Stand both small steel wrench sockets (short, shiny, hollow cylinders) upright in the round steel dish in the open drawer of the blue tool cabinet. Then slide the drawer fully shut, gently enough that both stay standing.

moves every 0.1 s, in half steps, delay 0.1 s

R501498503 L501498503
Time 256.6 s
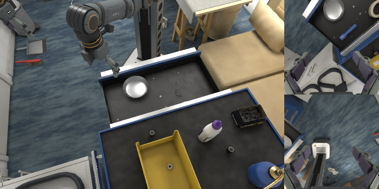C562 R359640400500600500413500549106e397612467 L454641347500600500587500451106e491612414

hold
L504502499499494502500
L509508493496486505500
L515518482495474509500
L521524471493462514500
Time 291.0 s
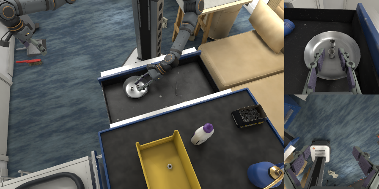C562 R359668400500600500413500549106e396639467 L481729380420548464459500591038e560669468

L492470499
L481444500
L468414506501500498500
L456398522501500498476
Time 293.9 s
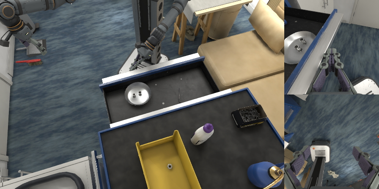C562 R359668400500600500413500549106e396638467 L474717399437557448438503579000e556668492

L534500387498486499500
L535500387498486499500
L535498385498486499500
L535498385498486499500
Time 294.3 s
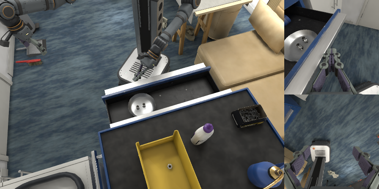C562 R359668400500600500413500549106e396638467 L479717380441557443433503574000e559669476

L535498385498486499500
L535498385496486499500
L535498385496486499500
L534498387498488499500
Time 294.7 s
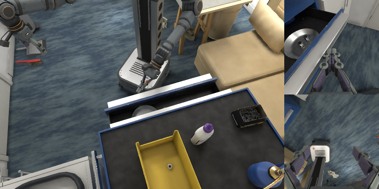C562 R359668400500600500413500549106e396639467 L485717362445557439428504569000e557670463

L533498391498488499500
L530498398498488499500
L526498410498488499500
L523498425498490499500
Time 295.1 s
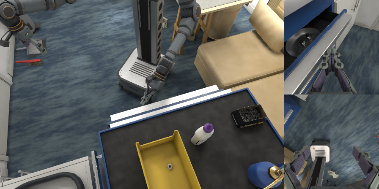C562 R359668400500600500413500549106e396639467 L490717344449557435423505564000e553670452

L517498442
L513496458498494499500
L509496469
L509496476
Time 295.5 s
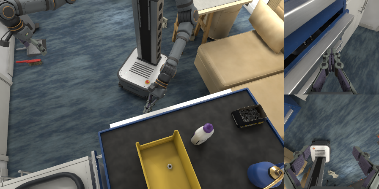C562 R359668400500600500413500549106e396639467 L492717334452557433421506561000e549669446

L507496479500496500500
L507496481
L505498485
L504498489
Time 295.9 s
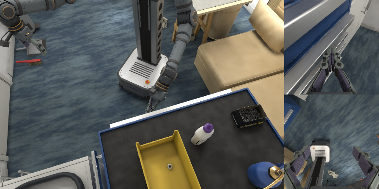C562 R359668400500600500413500549106e396639467 L493717331453557432420506560000e548669444

L503498492498498499500
L501496496
hold
hold
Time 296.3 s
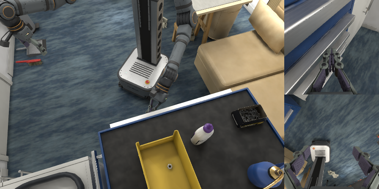C562 R359668400500600500413500549106e396639467 L494717329454557432420506559000e547668443

hold
hold
L495496519
L491494537500502500540
L484486569500506500540
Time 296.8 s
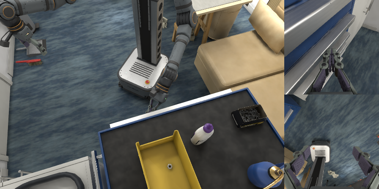C562 R359668400500600500413500549106e396639467 L494717329454557432420506559000e548669443

L480478591500512500540
L476466606500518500540
L476458606500522500540
L481458589500520500540
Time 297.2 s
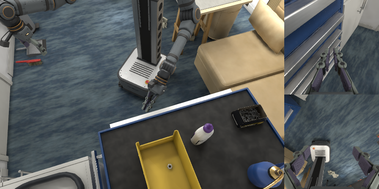C562 R359668400500600500413500549106e396639467 L491714344450557435423506564022e557668454

L487464565502518501540
L492476540502512501540
L497488520500508500540
L499494508500504500534
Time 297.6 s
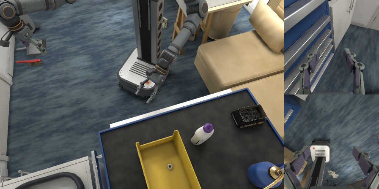C562 R359668400500600500413500549106e396639467 L489709353445557439429506570072e563665456

L499496504
hold
hold
hold
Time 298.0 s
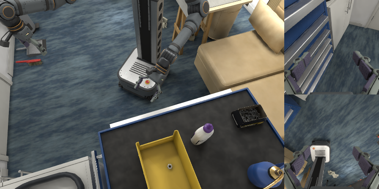C562 R359668400500600500413500549106e396639467 L488709354444557440430506571106e564665456

hold
hold
hold
hold
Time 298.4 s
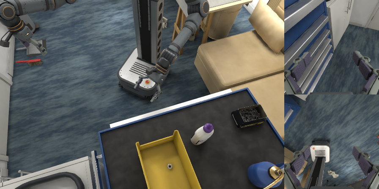C562 R359668400500600500413500549106e396639467 L488709354444557440430506571106e564665456

hold
hold
hold
hold
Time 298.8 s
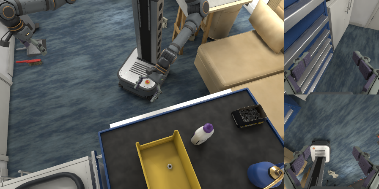C562 R359668400500600500413500549106e396639467 L488709354444557440430506571106e564665456

done
